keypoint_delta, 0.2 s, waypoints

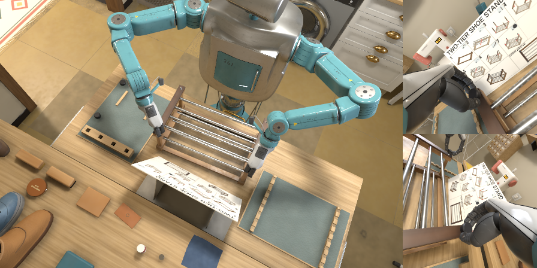R -122 1064 528, 0 100 1, 42 0 -91, 23, tips 15 27 124, 23 65 125, 6 66 125. L 246 1062 372, 0 100 0, 42 0 91, 23, tips 16 -27 125, 23 -65 125, 6 -65 125. Base. Camera 1271, 5 90 43, 100 -5 0

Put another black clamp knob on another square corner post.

R500501501517501486483501509t501508498i499497499m500496499 L501502498502500482496500522t499494499i499504499m501500500 B500500500
